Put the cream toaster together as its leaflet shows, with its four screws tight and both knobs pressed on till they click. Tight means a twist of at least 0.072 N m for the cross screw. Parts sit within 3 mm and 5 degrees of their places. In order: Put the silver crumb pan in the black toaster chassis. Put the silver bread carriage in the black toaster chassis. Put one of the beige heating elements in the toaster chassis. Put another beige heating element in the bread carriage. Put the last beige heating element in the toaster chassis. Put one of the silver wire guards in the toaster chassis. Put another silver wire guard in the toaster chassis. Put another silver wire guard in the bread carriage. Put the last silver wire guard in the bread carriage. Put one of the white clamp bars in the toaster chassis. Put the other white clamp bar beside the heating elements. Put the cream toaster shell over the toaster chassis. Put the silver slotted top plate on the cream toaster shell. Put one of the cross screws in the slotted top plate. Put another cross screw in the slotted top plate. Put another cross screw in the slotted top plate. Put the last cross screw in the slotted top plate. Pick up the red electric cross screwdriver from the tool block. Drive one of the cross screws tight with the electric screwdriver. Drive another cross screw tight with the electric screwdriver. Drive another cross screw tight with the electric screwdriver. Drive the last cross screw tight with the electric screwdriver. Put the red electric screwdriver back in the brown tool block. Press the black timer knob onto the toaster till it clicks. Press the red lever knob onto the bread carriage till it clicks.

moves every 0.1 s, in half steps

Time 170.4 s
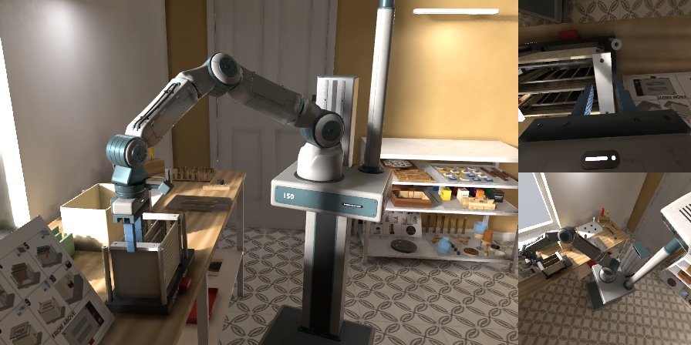C517 R429614468501600500495500400038e473516534

R480448561500524500500
R468468598500544500500e500458564
R456488626500554500500
R454498632500554500500
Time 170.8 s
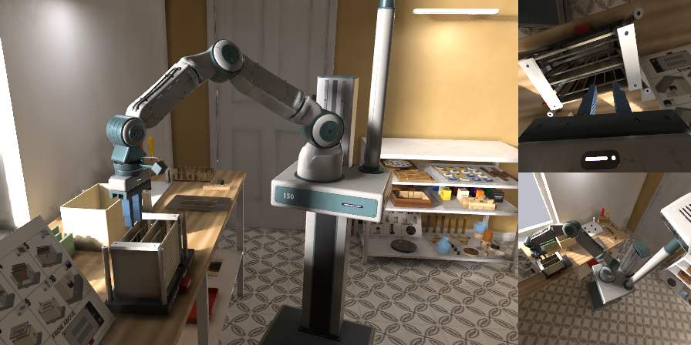C517 R423606486501600499470500404026e474508546

R454504632500554500500
R456504629500554500500
R455504630500554500500
R457504631500552500500e496492562
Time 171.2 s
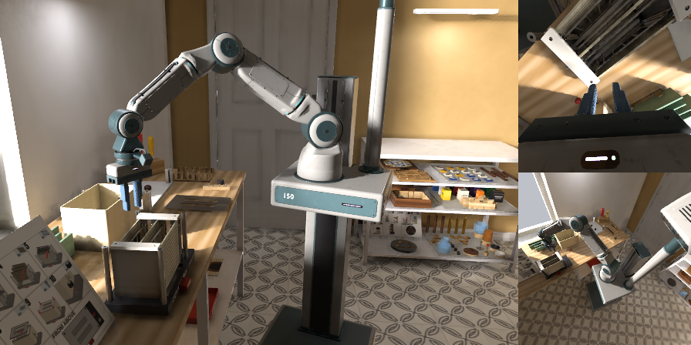C517 R414607512500600499437499423026e475503558

R457504631501552498500e495498561
R455504630501552498500e495502556
R455504630500554500500e494504551
R457504631500554500500e494508551
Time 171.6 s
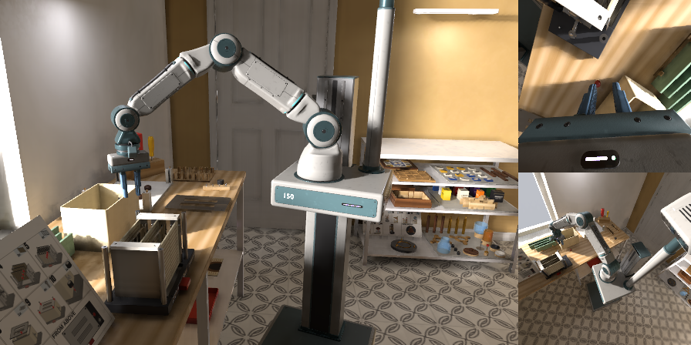C517 R405608539501600499413500451026e473503570

R456502633502554501500e492512550
R455504630502552501500
R454506627500552500500
R457504624500550500500
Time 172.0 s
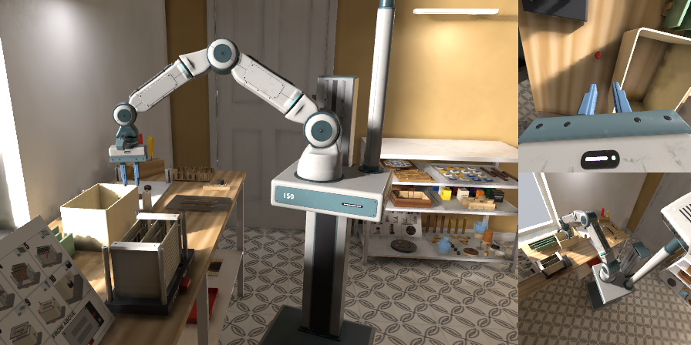C517 R396609566501600499401500487026e471507580

R465502603500542500500
R473502575502530501500
R487502539502516501500
R496500514
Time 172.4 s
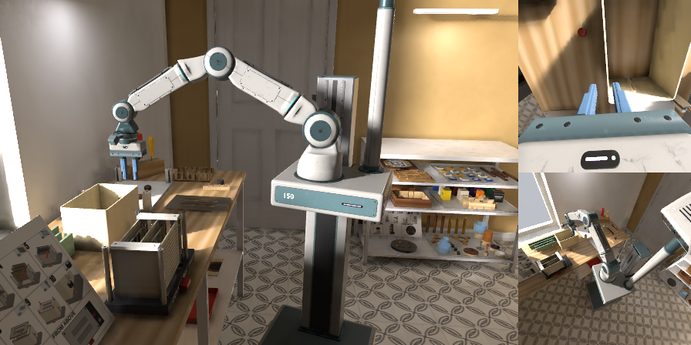C517 R390609583500600499401501510026e469512585

R500500500
R500500500500500500500
hold
R500502496
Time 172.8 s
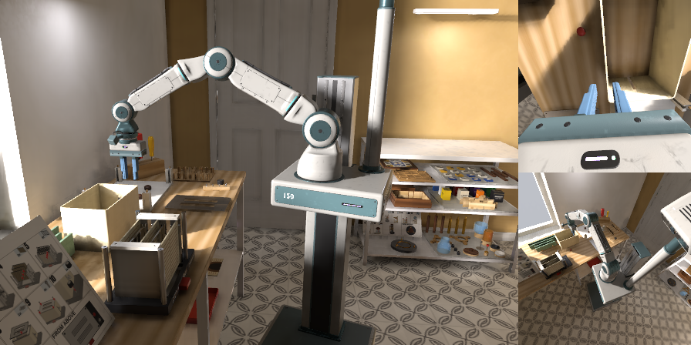C517 R390610583500600499401501511026e469512585

R498512480
R493524462
R487538442e482528477
R485546434
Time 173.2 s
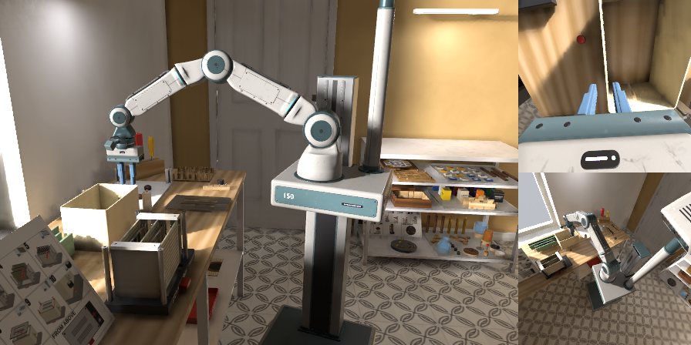C517 R389614576501600499401501511026e467515582

R488554448
R494560472
R498558492
R500550500
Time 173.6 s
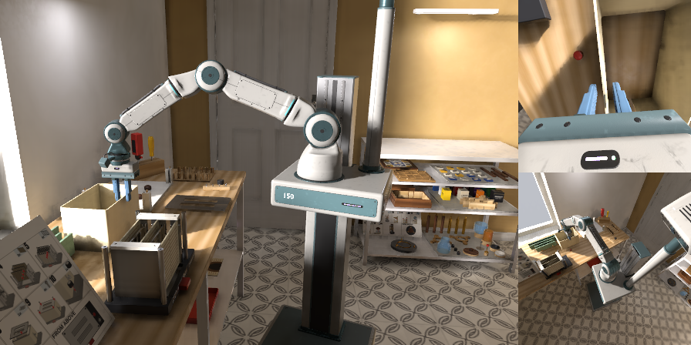C517 R387626569501600499401501511026e463522578

R500530500
hold
hold
R501498498500500500474
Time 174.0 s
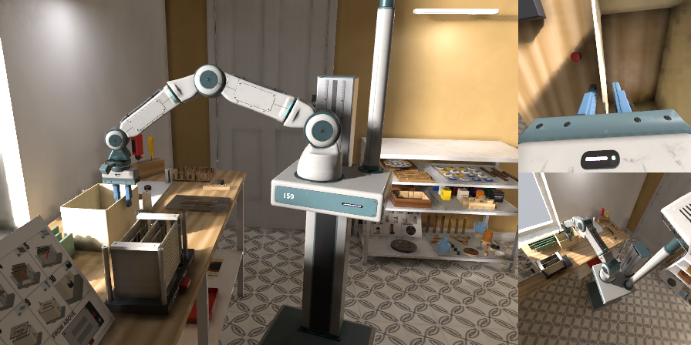C517 R387629569501600499401501511026e462525578

hold
hold
R500500500
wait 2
R500472500
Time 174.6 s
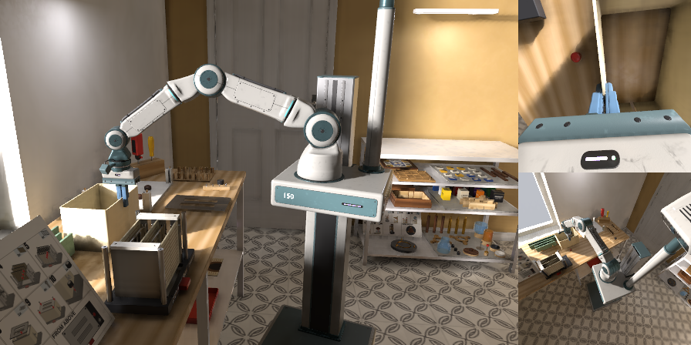C517 R387629569500600499401500511003e462525578

R500440500500500500500
R498400499e526444504
R504374493e534430503
R517368473e542420494
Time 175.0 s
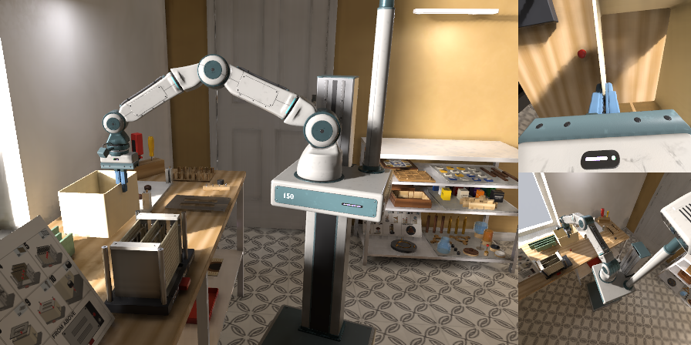C517 R387613568501600499401501511003e466516578

R534380450
R553404425499498502500
R562420409
R571434400501498503500
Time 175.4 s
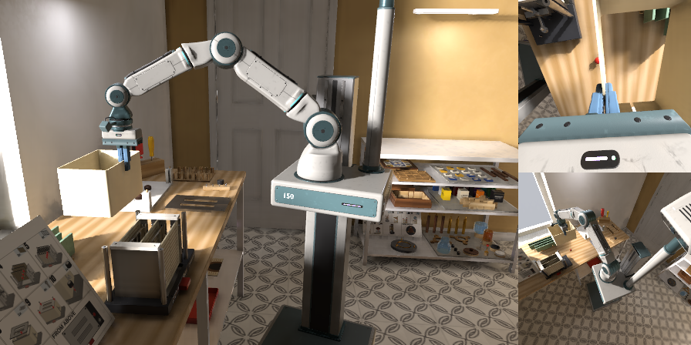C517 R397592555501600499401501510003e476500573

R570440398501498503500
R574448395499496502500e552448462
R575454394e549456465
R576464392e546462461
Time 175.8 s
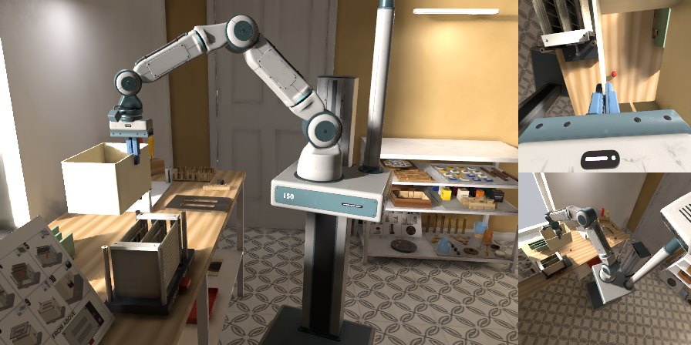C517 R412582534501600499400501509003e487489564

R574470391501498503500e543468459
R575474389e540474459
R577474390499496502500
R578474388
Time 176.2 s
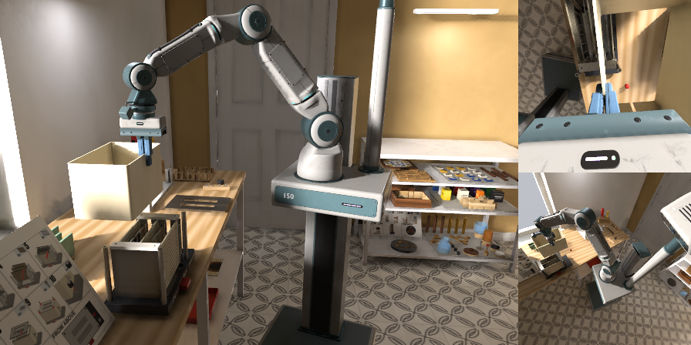C517 R427577511501600499400501508003e495483556

R577474390
R576474392501498503500
R573476397
R560480413499496502500e518500469
